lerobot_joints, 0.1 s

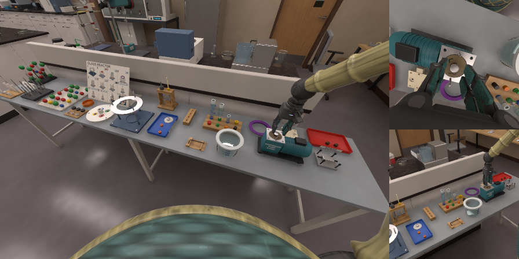R joints 150 33 -3 113 -45 -40 36, 644 -443 169, 0 0 -100, 33 94 0, 38. Torso joints 624. Base. Head 0 46. Camera 131 -1 694, 70 0 -72, 0 -100 0
{"j1.pos": 150.0, "j2.pos": 33.4, "j3.pos": -2.5, "j4.pos": 112.9, "j5.pos": -44.8, "j6.pos": -40.5, "j7.pos": 35.5, "grip.pos": 34, "t1.pos": 623.9, "forward.pos": 0.0, "left.pos": 0.0, "turn_left.pos": 0.0, "pan.pos": 0.1, "tilt.pos": 45.9}

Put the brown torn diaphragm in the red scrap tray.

{"j1.pos": 148.7, "j2.pos": 33.2, "j3.pos": -2.6, "j4.pos": 112.9, "j5.pos": -45.0, "j6.pos": -39.1, "j7.pos": 35.8, "grip.pos": 34, "t1.pos": 623.9, "forward.pos": 0.0, "left.pos": 0.0, "turn_left.pos": 0.0, "pan.pos": 0.1, "tilt.pos": 45.9}
